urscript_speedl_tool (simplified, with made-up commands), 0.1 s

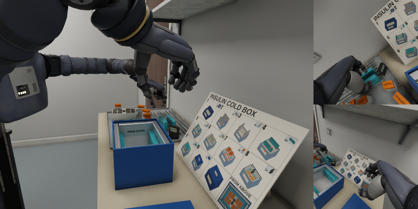R 10 65 364, 1 88 47, 85 -26 46, 44, tips 15 17 124, 21 76 125, 4 76 125, -13 76 121, -27 79 109. L 13 257 903, 13 99 3, -96 13 -25, 16, tips 15 -25 124, 15 -69 125, 6 -43 74, -10 -40 66, -22 -39 60. Base. Camera 435, 0 27 96, 100 -2 0

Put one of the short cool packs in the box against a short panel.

right: speedl(in_tool([0.000, 0.000, 0.000, 0.00, 0.00, 0.00]), a=5)
right: rq_move(140)
right: set_thumb([0.000, 0.000, 0.000])
right: set_index([0.000, 0.000, 0.000])
right: set_middle([0.000, 0.000, 0.000])
right: set_ring([0.000, 0.000, 0.000])
right: set_little([0.000, 0.000, 0.000])
left: speedl(in_tool([-0.149, -0.098, 0.136, 0.42, -0.05, -0.09]), a=5)
left: rq_move(214)
left: set_thumb([0.000, 0.000, 0.000])
left: set_index([0.000, 0.000, 0.000])
left: set_middle([0.000, 0.000, 0.000])
left: set_ring([0.000, 0.000, 0.000])
left: set_little([0.000, 0.000, 0.000])
set_base([0.000, 0.000, 0.00])
